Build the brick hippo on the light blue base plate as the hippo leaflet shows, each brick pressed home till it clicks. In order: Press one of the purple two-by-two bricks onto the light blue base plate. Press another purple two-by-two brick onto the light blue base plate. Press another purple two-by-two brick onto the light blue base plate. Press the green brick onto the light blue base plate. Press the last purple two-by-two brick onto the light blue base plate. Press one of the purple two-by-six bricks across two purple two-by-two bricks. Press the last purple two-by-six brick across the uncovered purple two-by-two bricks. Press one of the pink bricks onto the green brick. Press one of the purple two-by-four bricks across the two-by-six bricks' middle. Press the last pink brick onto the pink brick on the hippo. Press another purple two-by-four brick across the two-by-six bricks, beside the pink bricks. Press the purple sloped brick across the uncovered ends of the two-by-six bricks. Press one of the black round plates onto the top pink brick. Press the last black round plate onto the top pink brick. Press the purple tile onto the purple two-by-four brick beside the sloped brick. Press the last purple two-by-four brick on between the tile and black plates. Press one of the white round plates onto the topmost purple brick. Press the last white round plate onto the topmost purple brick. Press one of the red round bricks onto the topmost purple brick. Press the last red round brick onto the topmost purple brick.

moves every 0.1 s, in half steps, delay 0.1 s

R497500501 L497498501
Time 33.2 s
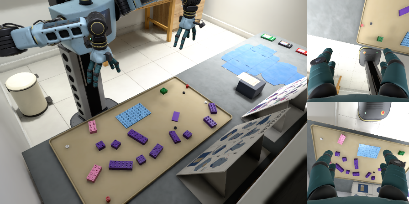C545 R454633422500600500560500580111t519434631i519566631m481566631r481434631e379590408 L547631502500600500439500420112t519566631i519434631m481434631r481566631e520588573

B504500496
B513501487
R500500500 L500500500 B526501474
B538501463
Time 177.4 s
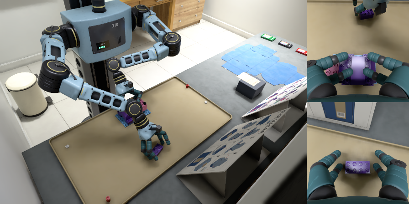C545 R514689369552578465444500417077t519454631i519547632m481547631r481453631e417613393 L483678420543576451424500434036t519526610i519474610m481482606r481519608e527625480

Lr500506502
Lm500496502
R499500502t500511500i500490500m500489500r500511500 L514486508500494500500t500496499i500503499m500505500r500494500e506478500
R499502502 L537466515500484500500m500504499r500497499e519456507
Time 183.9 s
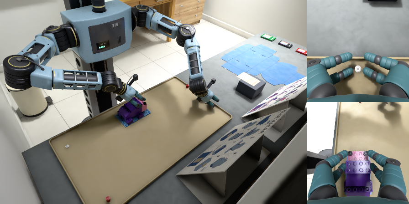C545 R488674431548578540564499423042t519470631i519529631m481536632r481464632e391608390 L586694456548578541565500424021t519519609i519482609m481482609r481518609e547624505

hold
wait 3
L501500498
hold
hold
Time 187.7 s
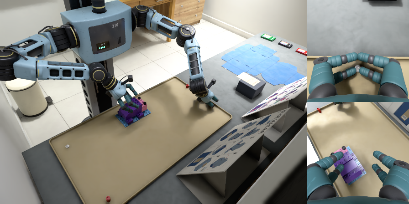C545 R484664414562578504506500400058t519464621i519539625m481542627r481459626e378602393 L586695456548578541565500424000t519506608i519493608m481489609r481510609e547625504

R470498430500590500500t500509491i500489488m500487486r500512487e498502499
R464500432498590499500t500508495i500492492m500491490r500508491e510502497
R462500433498590499500t500508497i500492495m500492494r500508495e517500496 L499498502
R456500437498590499500t500504499i500492498m500491497r500508498e524498494 L497480501
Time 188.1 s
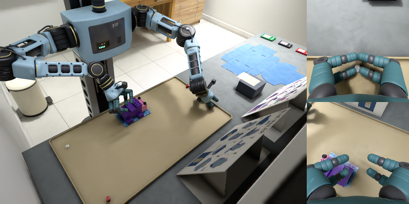C545 R479664403558578478465501407034t519476610i519526611m481527612r481473611e376603393 L586695456548578541565500424000t519506608i519493608m481489609r481510609e547625504

R453500439497590501500t500503500i500496499m500497499r500504499e529494492 L490458498500502500500
R447498443499590502500t500501500i500499499m500499499r500501499e537496493 L459440488500510500500
R441500447499590502500t500504499i500496498m500496498r500504498e537496493 L423436476500520500500
R435500451499590502500t500501500i500499500m500499500r500501500e537498493 L386438462500528500500
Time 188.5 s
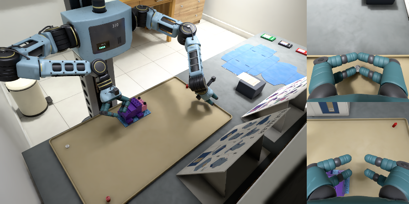C545 R471664391539578451421501439023t519481609i519520609m481522609r481479609e379602392 L583689455549578539563500422000t519506608i519493608m481489609r481511610e548622506

R430502455499590502500t500502499i500496498m500495498r500505498e535500494 L364442453500534500500
R424510457499590502500t500499501i500500501m500499501r500500501e530502495 L350448450502536501500
R421518460499590502500r500500501 L344452447502538501500e477460450
R417530465499590504500e519506495 L342458449502538501500e465442435
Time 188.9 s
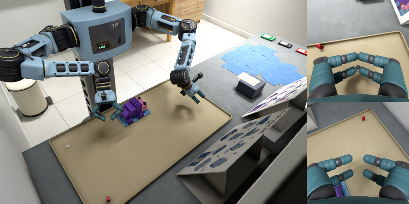C545 R459665383512578439401501483019t519482609i519518608m481518608r481482608e383602392 L562680448556578530548500412000t519506608i519493608m481489609r481510610e548618504

R414536468499590504500e517518494 L342462449500538500500e452428425
R408540472500590504500e509524495 L342468449501538503500e439430420
R404542475501590503500e500528496 L344470449501538503500e430438421
R401544478501590503500 L344476449501538503500e424460421
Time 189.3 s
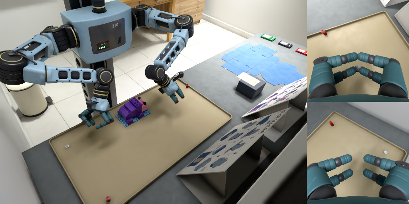C545 R445670378481578440405501531021t519481609i519519609m481519609r481482609e385604391 L538674439561577517528500404000t519506608i519493608m481489609r481510610e542608494

R400544480499590502500 L344482449500538500500
R400542482499590502500 L342486449500540500500e409478425
R396540485499590502500 L346490450499538502500e401480429
R396540487501588503500 L367494456499534502500
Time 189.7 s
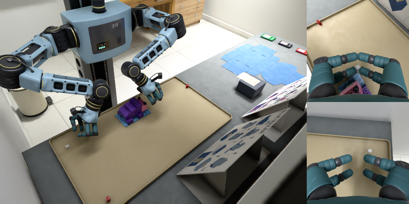C545 R429677375455578457431501573021t519481609i519519609m481519609r481481609e382609391 L513671430563577504507500400000t519506608i519493608m481489609r481510610e529602482

R397540488501586503500 L395498467499526502500
R411534491499574502500 L435500481
R429526494499560502500 L467500491499508502500
R456514498500536500500
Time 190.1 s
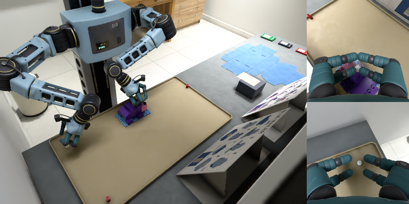C545 R413684373440578481470500595021t519481609i519519609m481519609r481481609e376612393 L496671425563577496493500400000t519506608i519493608m481489609r481510610e517601474

R478506500500518500500
hold
hold
hold
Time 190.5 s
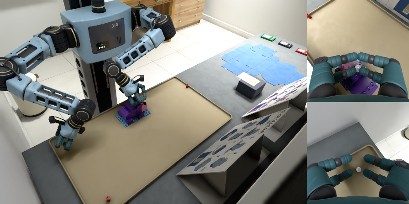C545 R408685373438578488481500598021t519481609i519519609m481519609r481481609e373614394 L496671424563578495492500400000t519506608i519493608m481489609r481510610e516601474

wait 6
L500498504
L502498507
hold
hold
hold
hold
R499516504 L499506502
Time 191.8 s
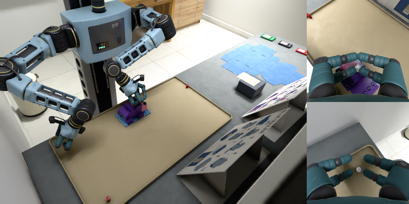C545 R408685373438578488481500598021t519481609i519519609m481519609r481481609e373614394 L496671425563578495492500400000t519506608i519493608m481489609r481510610e516601474

R500532506 L500512504500502500500
R500544506 L500516504
R500546504 L500514504
R500536504 L501514503
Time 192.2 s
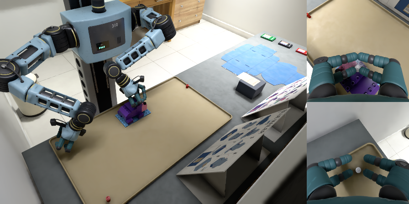C545 R408690373438578489482500598021t519481609i519519609m481519609r481481609e374615393 L496673425563578495492500400000t519506608i519493608m481489609r481510610e516601474

R499526504 L501514503
R499514502 L501514503m500504498
hold
R501502503
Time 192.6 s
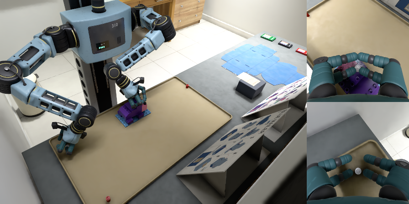C545 R408694373438578489481500598021t519481609i519519609m481519609r481481609e376616393 L496674425563578495492500400000t519506608i519493608m481489609r481510609e516602474

hold
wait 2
R501500503t500505500i500495500m500495500r500505500 L501502503t500501500i500500499m500503499r500497499
R501502503 Lt500505500i500495500m500499499r500502499
Rt500505500i500495500m500495500r500505500 Lt500510501i500491501m500494500r500506500
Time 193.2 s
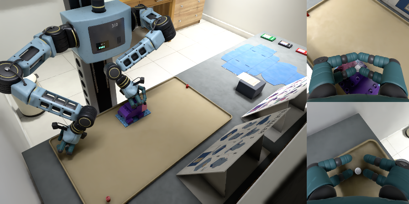C545 R408695374438578488481500598019t519482609i519518609m481518609r481482609e376617393 L496674425562578495492500400000t519506609i519493608m481489609r481511609e516602474

Rt500505500i500495500m500495500r500505500 L499500502t500511500i500489501m500493500r500508500
Rt500505500i500495500m500495500r500505500 Li500492501m500492501r500508501
Rt500505500i500495500m500495500r500505500 L499498504t500504500m500496500r500504500
Rt500505500i500495500m500495500r500505500 Lm500498500
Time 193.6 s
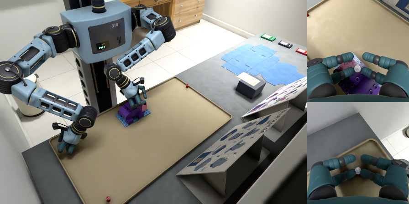C545 R408695374438578488481500598006t519489609i519512609m481512609r481488609e376617393 L496675425563578495492500400018t519517609i519483609m481483609r481517609e516603473

Rt500505500i500495500m500501500r500499500
Rt500504500i500495500m500501499
Rt500501498i500498498m500496497r500504497
Rt500502497i500497497m500493497r500507497
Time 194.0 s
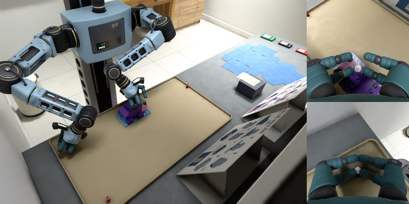C545 R408695374438578488481500598000t519494610i519507610m481511609r481489609e376617393 L496675425563578495492500400021t519518609i519482609m481481609r481518609e516603473

Rt500501498i500498498m500495498r500505498
R499488502 L510482513500496500500t500504500i500496500m500496500r500504500
R499468502 L528454528499490502500
R505448509 L554432554499482504500t500504500i500496500r500504500e552444544
R518436520e500476500 L584426580500472506500e572428569
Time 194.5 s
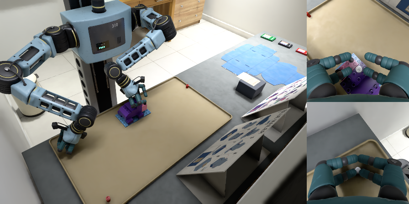C545 R408694373438578488481500598000t519494609i519507608m481511610r481489610e375616393 L497673426563578496493500400026t519521609i519479609m481479609r481521609e517601474

R542434540499496502500 L606436602500464506500e586434588
R573438565499492502500 L617450613502460507500e593452603
R599442586500490500500e585472482 L619466618502458507500
R613448600500488500500e610456483 L619480618501458509500
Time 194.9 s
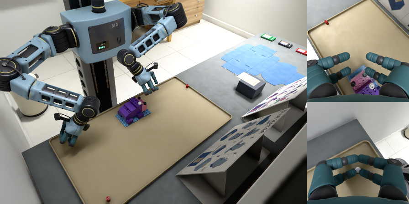C545 R414684378439578487480500598000t519494609i519507609m481511610r481489610e377613392 L512662440560580505509499400030t519523609i519477609m481477609r481523609e531591487

R617450606500488500500e633448490 L618496620499456508500
R618456609502488501500e647442502 L618514620499456508500
R620460610502488501500e654436518 L618540620500456506500
R621464608502488501500i500499499e654448530 L618568620500458506500
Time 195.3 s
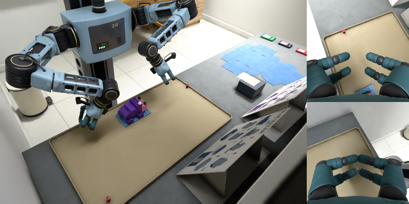C545 R432676393440578482473501596000t519494609i519507609m481511610r481489610e396605390 L531661458553583517532499405030t519523609i519477609m481477609r481523609e544589507

R621470608500488500500e653450547 L618592620498458506500e547566626
R620478610500488500500e647468558 L616606621498458506500
R622486610501488498500e645472574 L606604613496462505500
R622492610503488499500e637484584 L589588595497468503500e513564593
